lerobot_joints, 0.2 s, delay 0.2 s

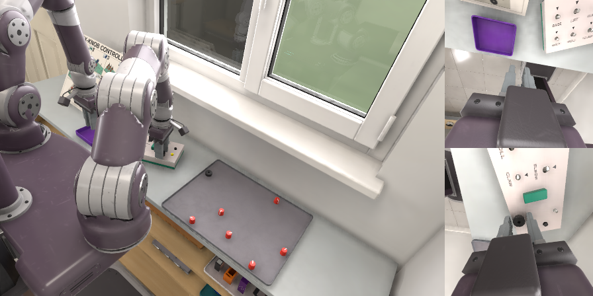R joints -36 48 21 79 0 33 -76, 429 77 801, 0 0 -100, 93 37 0, 33. L joints 24 13 34 120 0 13 -24, 312 300 861, 0 0 -100, 0 -100 0, 18. Torso joints 679. Base. Camera -137 -519 1507, 66 41 -63, 60 -79 13
{"right_j1.pos": -35.8, "right_j2.pos": 47.8, "right_j3.pos": 20.7, "right_j4.pos": 78.8, "right_j5.pos": -0.2, "right_j6.pos": 32.7, "right_j7.pos": -75.7, "right_grip.pos": 35, "left_j1.pos": 23.8, "left_j2.pos": 13.0, "left_j3.pos": 33.9, "left_j4.pos": 119.5, "left_j5.pos": 0.2, "left_j6.pos": 13.4, "left_j7.pos": -23.9, "left_grip.pos": 19, "t1.pos": 678.9, "forward.pos": 0.0, "left.pos": 0.0, "turn_left.pos": 0.0}

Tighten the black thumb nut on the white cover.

{"right_j1.pos": -35.7, "right_j2.pos": 47.6, "right_j3.pos": 21.0, "right_j4.pos": 78.9, "right_j5.pos": 0.2, "right_j6.pos": 32.4, "right_j7.pos": -97.9, "right_grip.pos": 35, "left_j1.pos": 23.8, "left_j2.pos": 13.0, "left_j3.pos": 33.9, "left_j4.pos": 119.5, "left_j5.pos": 0.2, "left_j6.pos": 13.4, "left_j7.pos": -23.9, "left_grip.pos": 19, "t1.pos": 678.9, "forward.pos": 0.0, "left.pos": 0.1, "turn_left.pos": 0.0}
